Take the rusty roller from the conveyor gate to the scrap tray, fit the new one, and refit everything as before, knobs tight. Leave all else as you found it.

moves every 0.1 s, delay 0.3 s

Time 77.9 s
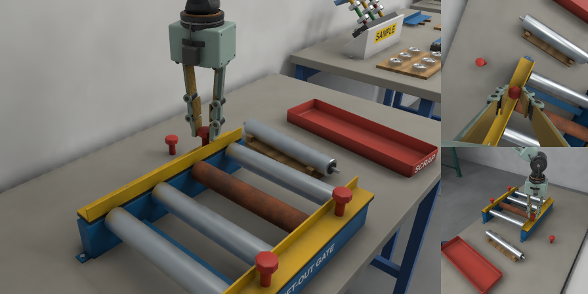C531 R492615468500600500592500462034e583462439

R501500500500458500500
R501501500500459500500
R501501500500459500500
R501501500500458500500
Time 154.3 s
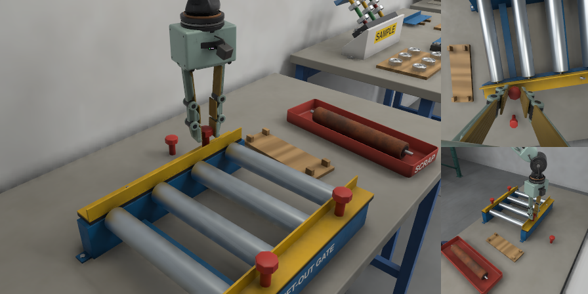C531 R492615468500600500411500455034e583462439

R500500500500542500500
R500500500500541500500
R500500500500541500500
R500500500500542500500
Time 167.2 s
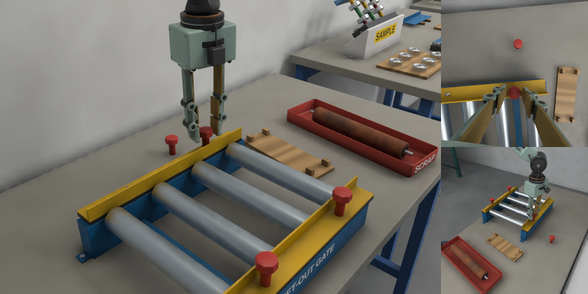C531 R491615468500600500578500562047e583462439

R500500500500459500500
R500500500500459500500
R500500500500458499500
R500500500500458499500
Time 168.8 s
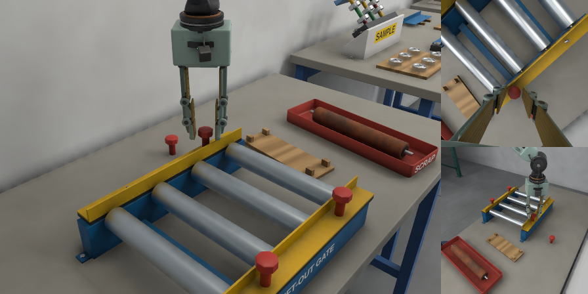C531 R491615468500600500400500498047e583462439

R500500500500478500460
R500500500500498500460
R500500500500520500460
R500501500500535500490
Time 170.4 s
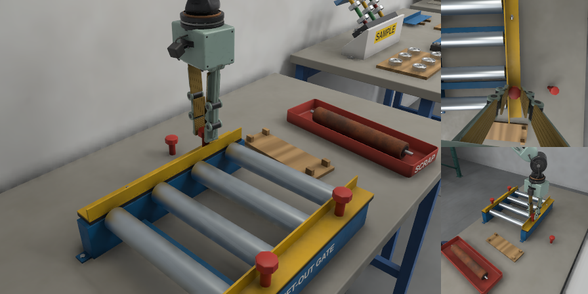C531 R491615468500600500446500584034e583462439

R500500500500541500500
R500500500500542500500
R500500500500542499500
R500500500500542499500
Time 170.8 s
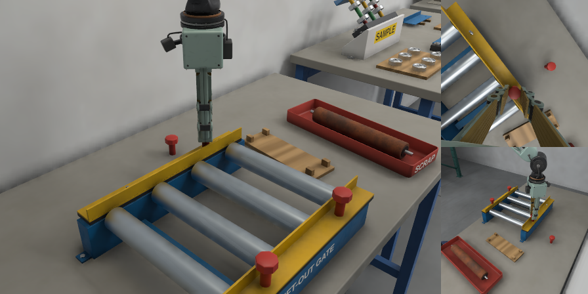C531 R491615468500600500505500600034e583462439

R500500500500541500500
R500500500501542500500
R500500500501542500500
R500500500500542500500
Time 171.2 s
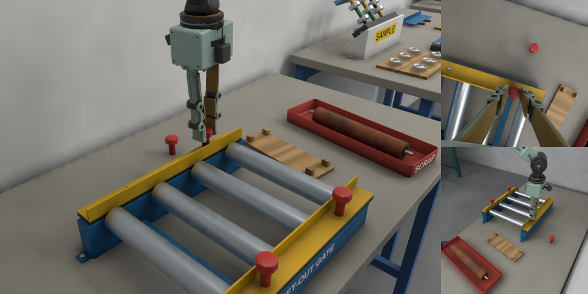C531 R491615468500600500562500579034e583462440

R500500500500541500500
R500500500500541500500
R500500499500542500500
R500500499500542500500
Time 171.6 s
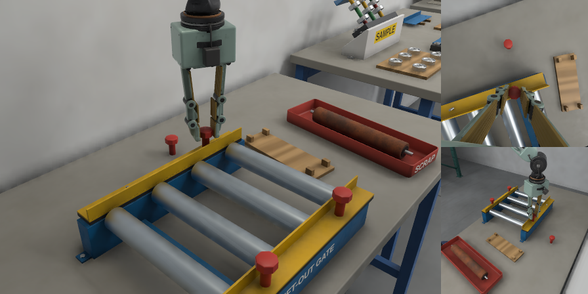C531 R491615468500600500596500528034e583462439

R500500500500542500500
R500500500500542500500
R500500500500542500500
R500500500500542500500
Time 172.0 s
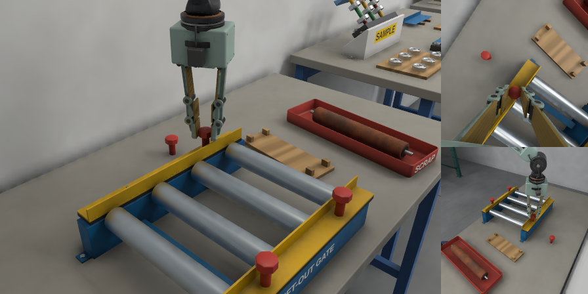C531 R492615468500600500594500467034e583462439

R500500500500542500500
R500500500500535500500
R500500500500520500500
hold
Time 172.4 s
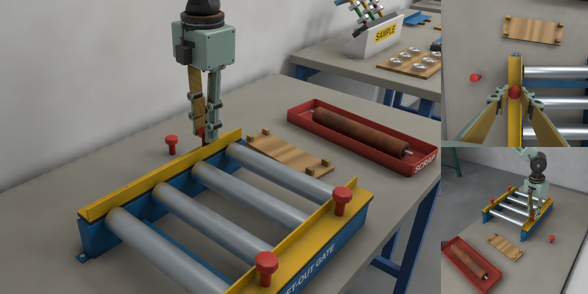C531 R492615468500600500558500418034e583462439

hold
hold
hold
hold
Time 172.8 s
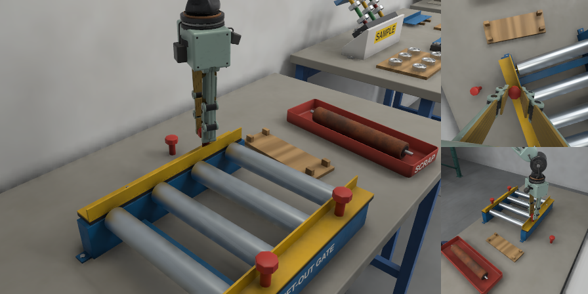C531 R492615468500600500535500406034e583462439

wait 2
R500500500500482500513
R500500500500465500500
R500500500500458500500
R500501500500458500500
R500501500500458500500
R500500500500459500500
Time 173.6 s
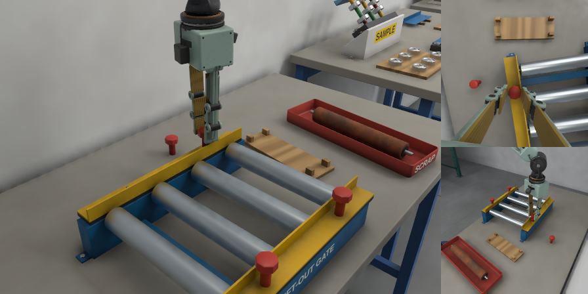C531 R492615468500600500557500418046e583462439

R500499500500458500500
R500500500500458499500
R500500500500459499500
R500500500500459500500
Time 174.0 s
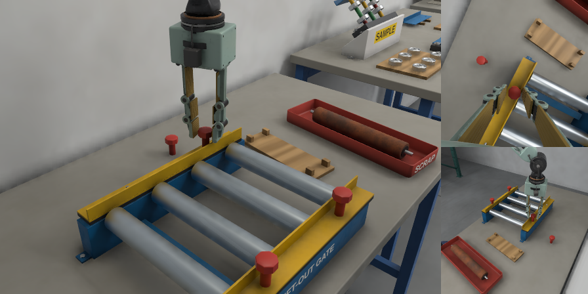C531 R492615468500600500594500467047e583462439

R500500500500458500500
R500500500500458500500
R500501500500458500500
R500499500500458500500
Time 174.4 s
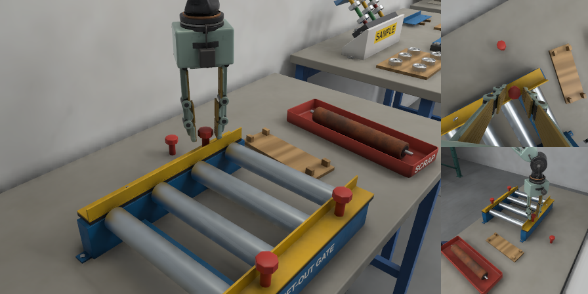C531 R492615468500600500596500527047e583462439

R500500500500459500500
R500500500500459500500
R500500500500458500500
R500500500500458499500
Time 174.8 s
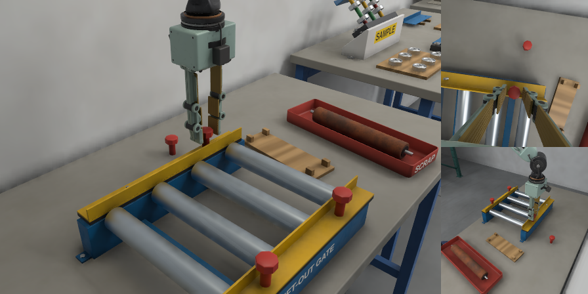C531 R492615468500600500562500579047e583462439

R500501500500459499500
R500500500500458500500
R500500500500458500500
R500499500500458500500
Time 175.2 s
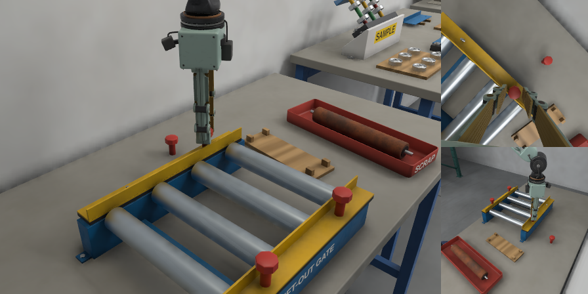C531 R492615468500600500505500600047e583462439

R500500500500459500500
R500500500500459500500
R500500500500458500500
R500500500500458500500
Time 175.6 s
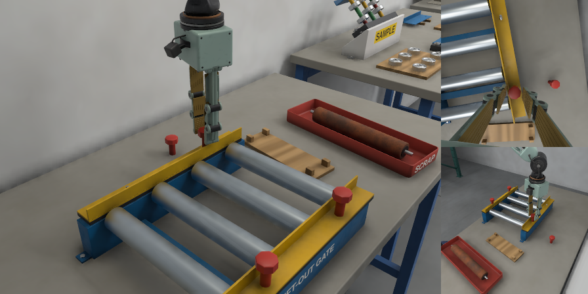C531 R492615468500600500446500584047e583462439

R500500500500458500500
R500500500500458500500
R500500500500459500500
R500500500500459500500
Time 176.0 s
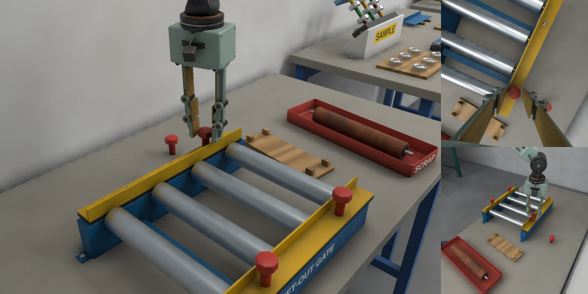C531 R492615468500600501407500537047e583462439

R500500500500458500500
R500501500500462500460
R500500500500477500460
R500500500500495500460
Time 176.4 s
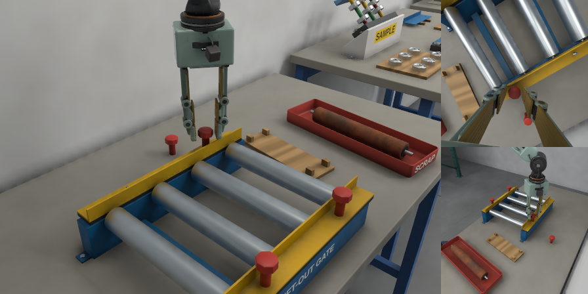C531 R492615468500600501403500476047e583462439

R500500500500518500461
R500500500500535500500
R500500500500542500500
R500500500500542500500
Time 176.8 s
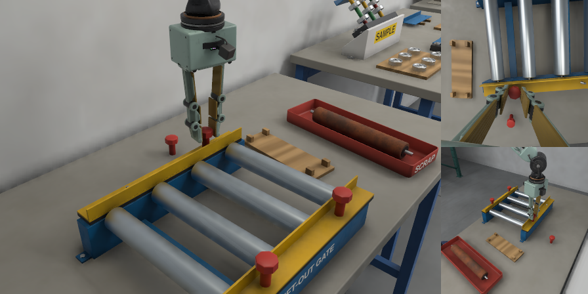C531 R491615468500600500417500444034e583462439

R500500500500543500500
R500500500500542500500
R500500500500542500500
R500500500500542500500
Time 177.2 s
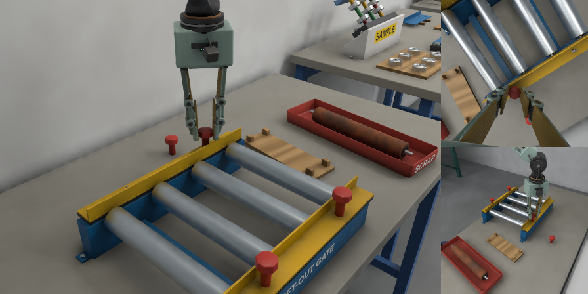C531 R491615468500600501400500497034e583462439

R500499500500542500500
R500499500500542500500
R500499500500542500500
R500499500500542500500
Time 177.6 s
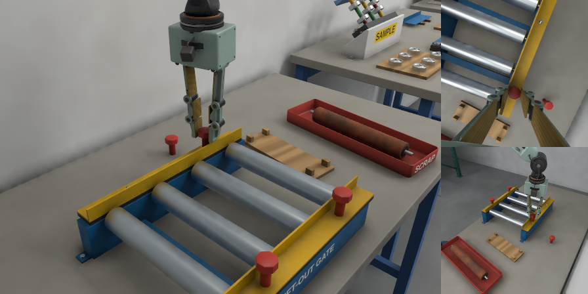C531 R492615468500600500417500556034e583462439

R500499500500542500500
R500499500500542500500
R500499500500542500500
R500499500500542500500
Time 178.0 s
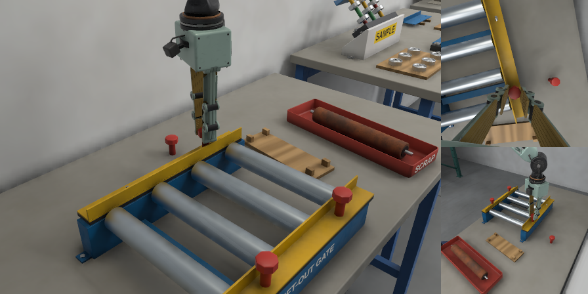C531 R492615468500600500465500594034e583462439

R500499500500542500500
R500499500500542500500
R500499500501541500500
R500499500501542500500
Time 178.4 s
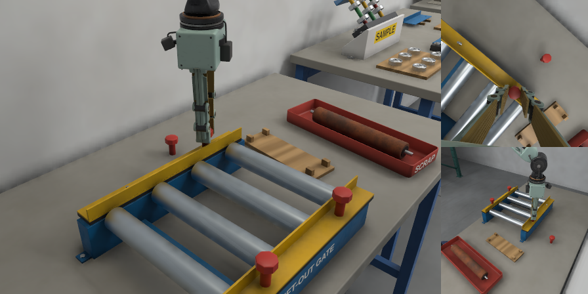C531 R492615468500600500527500596034e583462439

R500499500500542500500
R500499500500542500500
R500499500501542500500
R500499500500542500500
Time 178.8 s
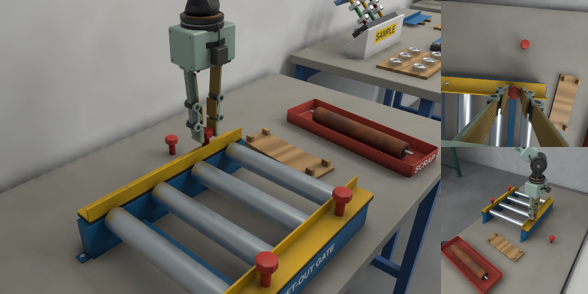C531 R492616468500600500578500563034e583462439

R500499500500542500500
R500499500500542500500
R500499500500542500500
R500499500500542500500
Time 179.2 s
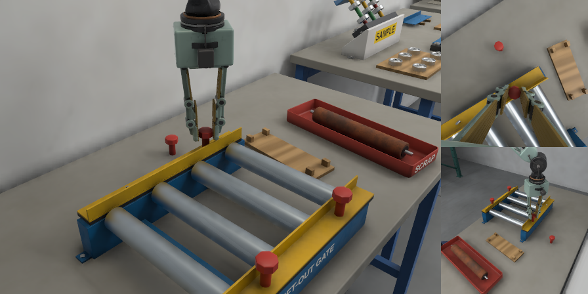C531 R492616468500600500600500505034e583462439

R500499500500542500500
R500499500500542500500
R500499500500542500500
R500499500500543500500
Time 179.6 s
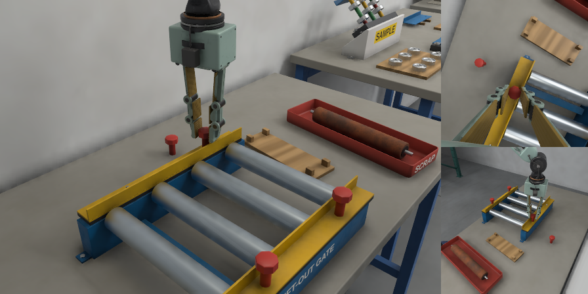C531 R491616468500600500584500446034e583462439

R500499500500544500500
R500499500500535500500
R500499500500519500500
R500499500500507500500
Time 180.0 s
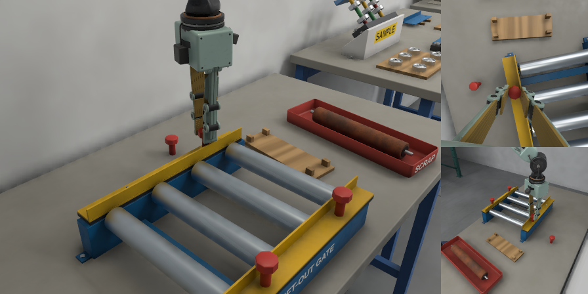C531 R491616468500600500539500408034e583462439

hold
hold
hold
hold
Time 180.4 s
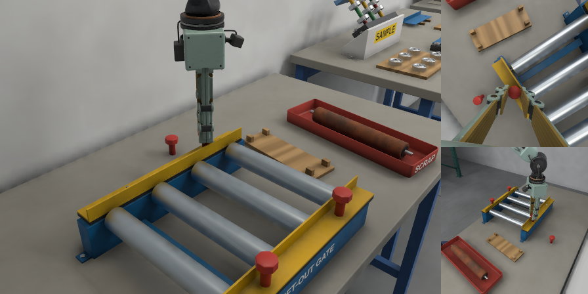C531 R491616468500600500510500401034e583462439

R500498500
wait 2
R500498500500509500500
R500498500500515500500
R500498500500517500500
R500498500500515500520
R500498500500510500500
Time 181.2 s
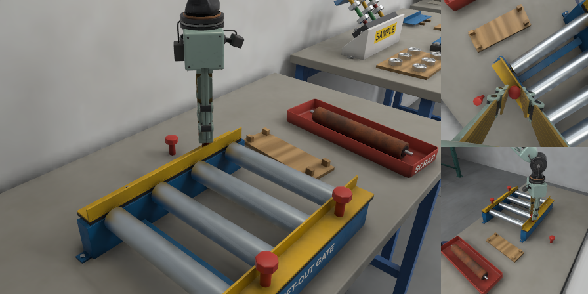C531 R491615468500600500507500400034e583462439

R501499500
hold
R500501500500501500500
hold
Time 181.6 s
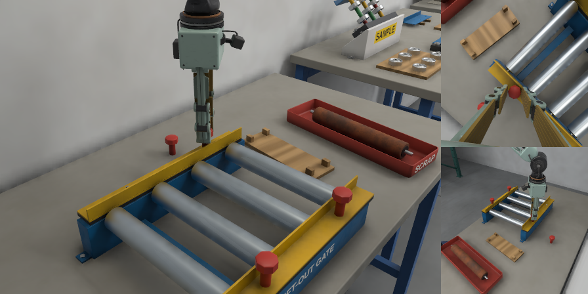C531 R491615468500600500489500401047e583462439

hold
hold
hold
hold
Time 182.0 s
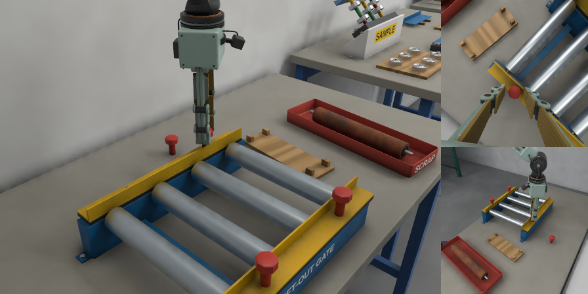C531 R491615468500600500487500401054e583462439

hold
R500501500
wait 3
R500489500500492500500
R500478501500482500500
R497468504500472500500
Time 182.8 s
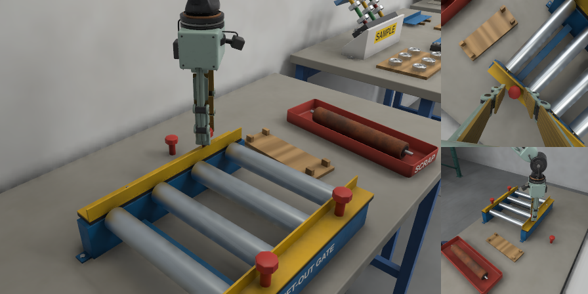C531 R491615468500600500487500401054e583462439

R493467509500465500500
R487472517500461499500
R483479523500461499500
R476491531500461499500
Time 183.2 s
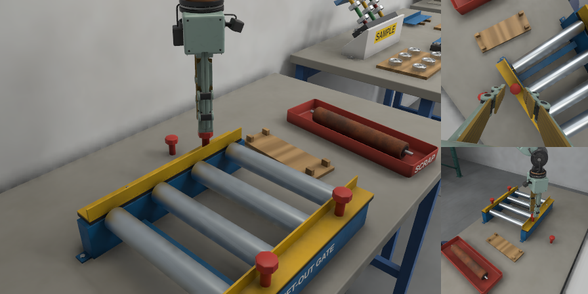C531 R491606469500600500518500402054e586458439

R472496536500461500500
R471503537500461501500
R473508535500462501500
R477513530500461501500
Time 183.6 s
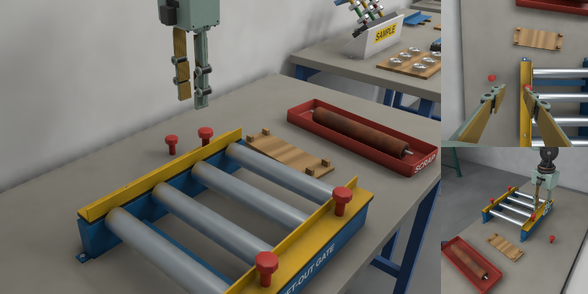C531 R483597479501600500569500428054e584462443

R479520527501461501500
R483527522501461502500
R487533516501460502500
R491539511501460502500
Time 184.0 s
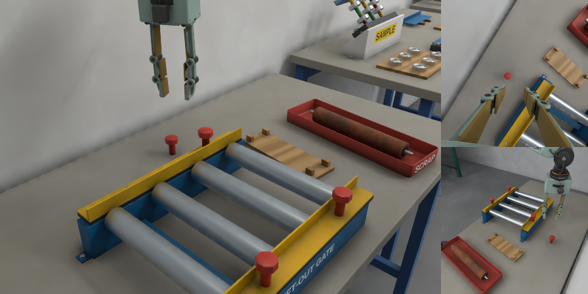C531 R472601493501600499597498477054e576478452

R494543506501462501500
R497538503501468501500
R499530501501477501500
R501518500500486501500
